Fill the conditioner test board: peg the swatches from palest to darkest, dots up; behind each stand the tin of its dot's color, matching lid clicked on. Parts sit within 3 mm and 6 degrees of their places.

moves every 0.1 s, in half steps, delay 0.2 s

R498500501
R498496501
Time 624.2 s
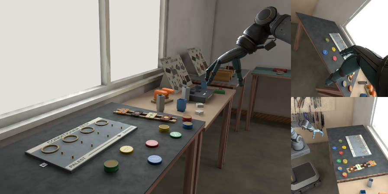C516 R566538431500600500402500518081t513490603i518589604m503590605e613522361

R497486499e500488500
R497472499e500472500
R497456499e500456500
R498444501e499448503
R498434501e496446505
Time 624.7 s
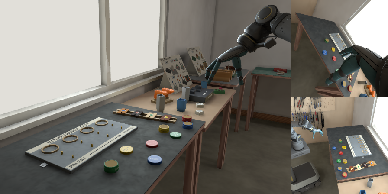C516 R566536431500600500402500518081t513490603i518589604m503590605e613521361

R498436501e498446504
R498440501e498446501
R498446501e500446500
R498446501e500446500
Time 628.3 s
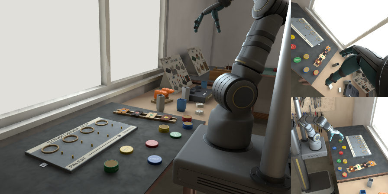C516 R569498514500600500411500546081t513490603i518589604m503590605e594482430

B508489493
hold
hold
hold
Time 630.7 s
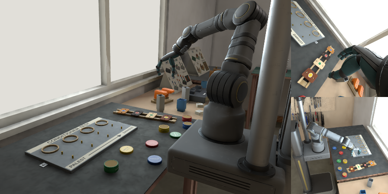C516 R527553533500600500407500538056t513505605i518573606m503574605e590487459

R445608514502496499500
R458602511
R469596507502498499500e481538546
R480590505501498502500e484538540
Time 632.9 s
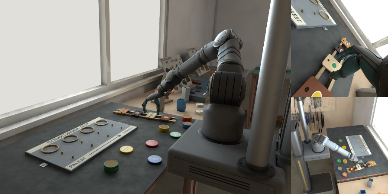C516 R513602537500600500406500534056t513505605i518573606m503574605e583510485

hold
hold
hold
Ri500499500m500497500
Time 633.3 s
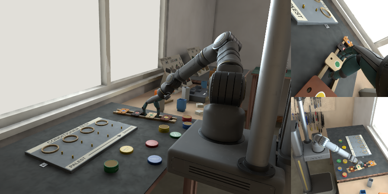C516 R512606536500600500406500534056t513505605i518573606m503574605e583512486

Rt500503500i500497500m500495500
Rm500495500
Ri500497500m500495500
Rt500503500i500496500m500497500
hold
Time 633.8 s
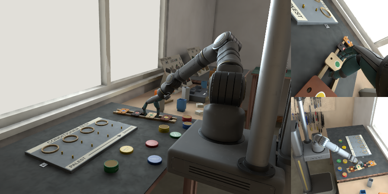C516 R513606537500600500406500534050t513507605i518570606m504569605e583512486

Rt500503500
Rt500503500
Rt500500499i500498500
Rt500501500m500499500
R500498500
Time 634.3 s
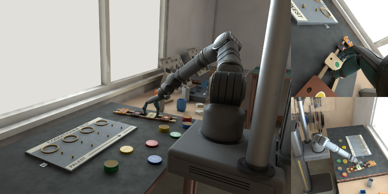C516 R513606537500600500406500534044t513510605i518567606m504567605e583512486

R500490500t500502500
R496478498i500497500m500497500
R487458487499496498500
R475444470499488498500
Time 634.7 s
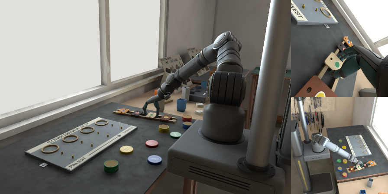C516 R513605537500600500406500534043t513510605i518566606m504566605e583512486

R456446442500478500500m500498500
R438458416500466500500
R422478395500460500500
R415490388500456500500t500501500
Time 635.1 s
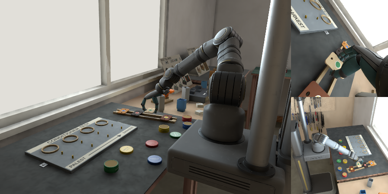C516 R510598533500600500404500529041t513510605i518564606m504564606e583507483

R413498384500454500500
R416498385500454500500
R416498385498454501500
R416500385498456501500e442502509
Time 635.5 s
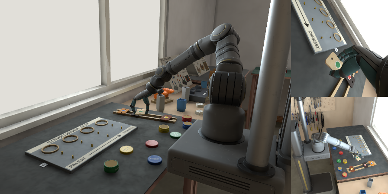C516 R497595515500600501400500506041t513510605i518564606m504564606e579505483

R416500385498456501500
R415500383500456500500
R414500386500454500500
R414500386500454500500
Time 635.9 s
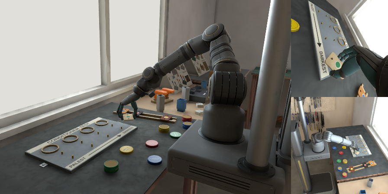C516 R483595496500600500402500480041t513510605i518564606m504564606e570505484

R414500386500454500500
R416498385500456500500
R416498385500456500500t500501500
R416498385498456501500
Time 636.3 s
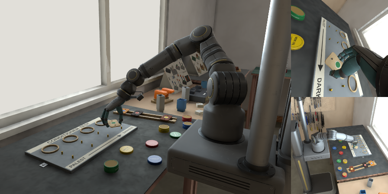C516 R469595477500600500410500456041t513510605i518564606m504564606e557508485

R416500385498456501500
R416500385498456501500
R418502388500456500500e398542458
R422504393500458500500
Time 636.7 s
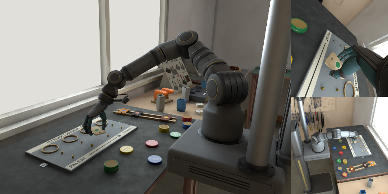C516 R455595458500600500424500435041t513510605i518564606m504564606e542513483

R430510405501462502500
R442518418500468500500
R460524445500478500500
R476524468500488500500
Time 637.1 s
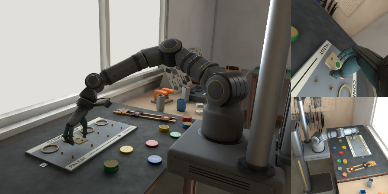C516 R442596440501600500442500418041t513510605i518564606m504564606e526520476

R490518487
R497508495499498503500
hold
hold
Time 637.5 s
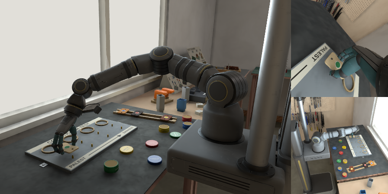C516 R436600433501600500451501413041t513510605i518564606m504564606e519527471

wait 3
R501498502
R499496503
hold
hold
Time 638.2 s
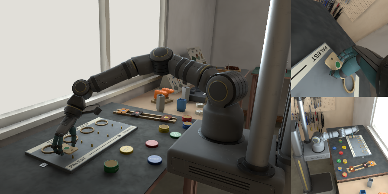C516 R436600433500600500451500413041t513510605i518564606m504564606e519527471

hold
hold
R503504501500498500500
R503510501500496500500
R503516501
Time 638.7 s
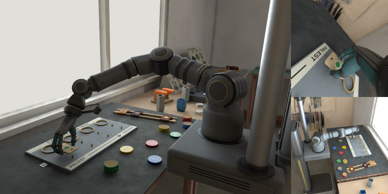C516 R436600433500600500451500413041t513510605i518564606m504564606e519527471

R503518501
R503518501
R501516502
hold
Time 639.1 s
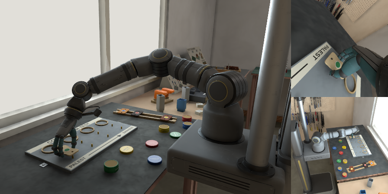C516 R436602433500600500453500412041t513510605i518564606m504564606e518528471

hold
hold
hold
hold
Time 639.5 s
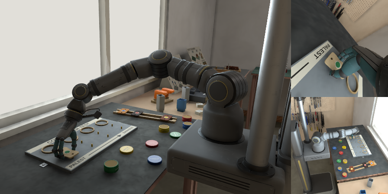C516 R436604433500600500453500412041t513510605i518564606m504564606e518530471

Rt501500500i500499500m500499500
Rt500499500i500501500m500501500
Rt500498500i500502500m500502500
Rt500497500i500503500m500503500
Rt500497500i500504500m500504500
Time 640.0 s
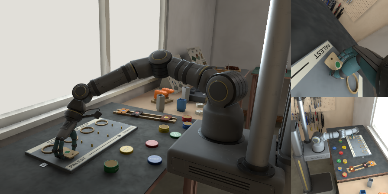C516 R436604433500600500453500412042t513509605i518564606m504564606e518530471

Rt500494500i500509500m500509500
Rt500497500m500507500
Rt500499500
Ri500501500
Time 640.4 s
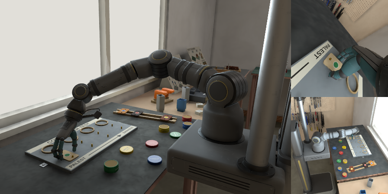C516 R436604433500600500453500412053t513505605i518571606m504571606e518530471

R502494499
R502486499
R503470510500502500500
R508454525500508500500
R517448553500516500500
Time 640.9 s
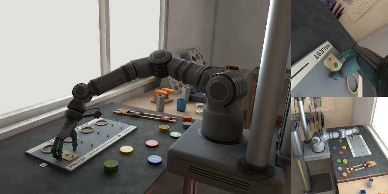C516 R436603433500600500453500412056t513505605i518574606m503573606e518529471

R528458583500528500500
R537472610500536500500
R542486626500542500500
R543494631500544500500e569468538
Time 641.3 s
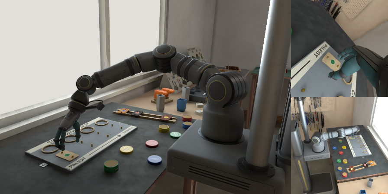C516 R438596439500600500446500416056t513505605i518574606m503573606e523524474

R544498632499544498500
R545500631499544498500
R545500631500544500500
R545500631500546500500
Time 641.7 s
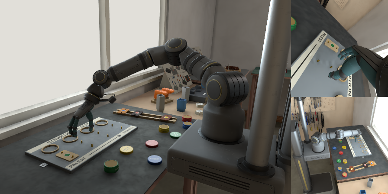C516 R445594460500600500428500431056t513505605i518574606m503573606e535518481

R544500632500546500500
R544500632500544500500
R544500632500544500500
R544500632502544499500e533494508
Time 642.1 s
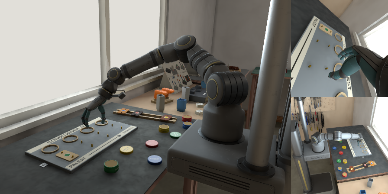C516 R452594482500600500412500452056t513505605i518574606m503573606e545516486

R544498632502544499500e526496505
R544500632502544499500
R543498631500544500500
R543498631500546500500
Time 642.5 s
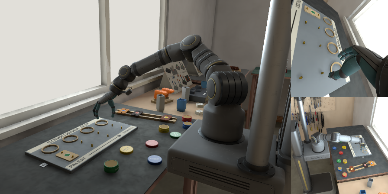C516 R459595503500600500403500475056t513505605i518574606m503573606e551516488

R543500631500546500500
R543500631500544500500
R543502628502542499500
R539506616502540499500
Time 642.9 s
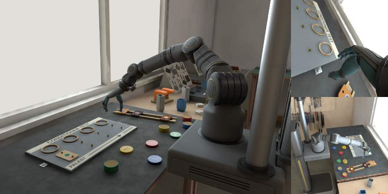C516 R466594525500600500400500501056t513505605i518574606m503573606e554518489

R535514602502536499500
R525520578501528502500
R517522553501518502500
R509518527
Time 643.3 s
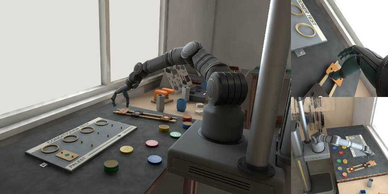C516 R473595545500600499403501524056t513505605i518574606m503573606e553523491

R504512511502504499500
hold
hold
hold
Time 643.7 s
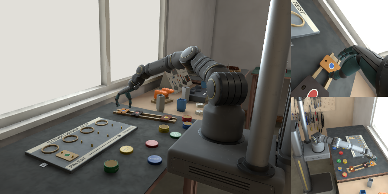C516 R475599552500600500405500531056t513505605i518574606m503573606e552527492

hold
hold
R499500498
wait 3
R498504497
R497510495500498500500
R497522495
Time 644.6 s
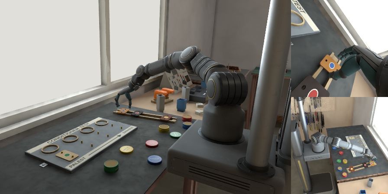C516 R475599551500600500405500532056t513505605i518574606m503573606e552527492

R498530497
R499532498
R500526500
hold
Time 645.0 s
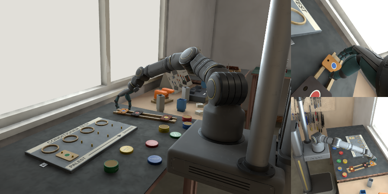C516 R475602551500600500405500531056t513505605i518574606m503573606e551529492

hold
hold
hold
Rt500504500i500498500m500495500
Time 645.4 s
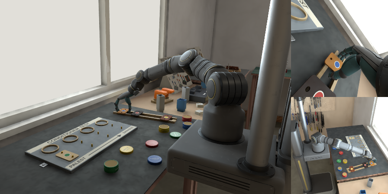C516 R475605551500600500405500531056t513505605i518574606m503573606e551531492

hold
Rt500504500m500495500
Rt500504500i500498500m500497500
hold
Ri500498500
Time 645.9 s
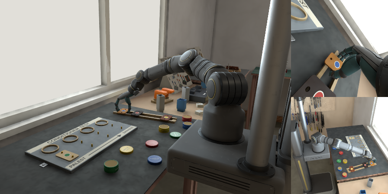C516 R475605551500600500405500531049t513509605i518572606m504568606e551531492

Ri500497500
hold
Ri500497500
Rt500503499i500500499m500498499
R500494500
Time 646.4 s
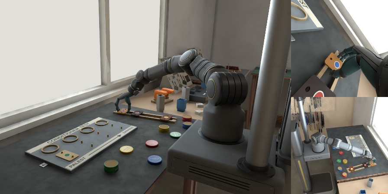C516 R475605551500600500405500531044t513511605i518568606m504567606e551531492

R500486500t500503500i500500499m500497500
R498470492500498500500m500497500
R494452478500492500500i500499500
R487446454500482500500
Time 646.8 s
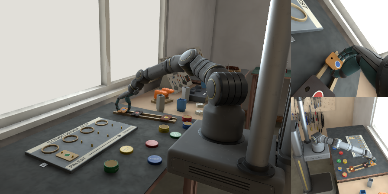C516 R475604551500600500405500531042t513512604i518568605m504566605e551531492

R479454426500468500500
R472470402500458500500
R469484388500454500500t499501500
R468494384498452501500
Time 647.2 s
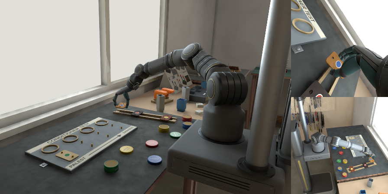C516 R473596543500600500402500520041t513513605i518567605m504565605e553524491

R467498382497452499500
R468500384497452499500
R467500382500452500500
R468500384500452500500
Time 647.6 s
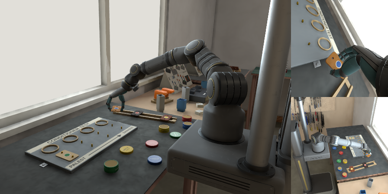C516 R467595524500600500400500493041t513513605i518567605m504565605e556521490

R468500384500452500500
R467498382497452499500
R468498384498452501500t500501500e470498492
R468500384500452500500e464500491
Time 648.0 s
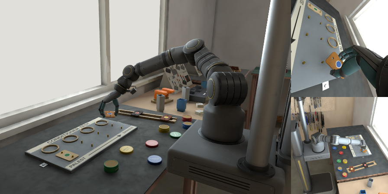C516 R462595505500600501406500466041t513513605i518567605m504565605e554520490

R468500384500452500500
R467500382500452500500
R468500384500452500500
R469500386500454500500
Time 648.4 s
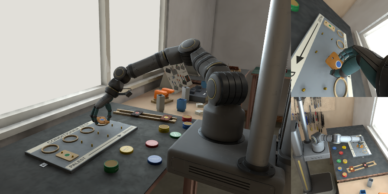C516 R457595486500600500418500442041t513513605i518567605m504565605e549520489

R469500388498454501500
R471504396497458499500
R474510409497462499500
R480516428500470500500
